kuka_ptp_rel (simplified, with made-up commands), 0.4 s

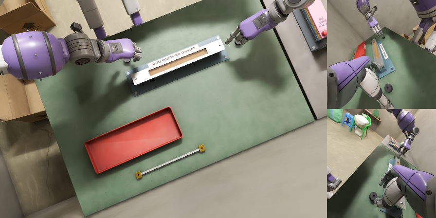R joints 142 42 -123 133 90 -29 1, 352 -18 64, 0 0 -100, 9 100 0, 39, tips 15 20 124, 21 74 125, 4 74 125, -13 75 122. L joints 135 79 -115 85 131 -76 -87, 440 390 64, 0 0 -100, -9 100 0, 71, tips 15 12 123, 15 -106 124, 6 -43 77, -11 -40 69. Torso joints 383. Base. Camera 649 -2 933, -8 4 -100, 38 92 1

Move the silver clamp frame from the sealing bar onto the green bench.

R: GRIP(55.7)
R: SET_thumb({thumb_x -0.2, thumb_y -24.9, thumb_z 1.1})
R: SET_index({index_x -5.1, index_y 25.8, index_z 0.2})
R: SET_middle({middle_x 1.0, middle_y -30.1, middle_z -32.3})
R: SET_ring({ring_x 2.0, ring_y -30.2, ring_z -24.2})
L: GRIP(71.5)
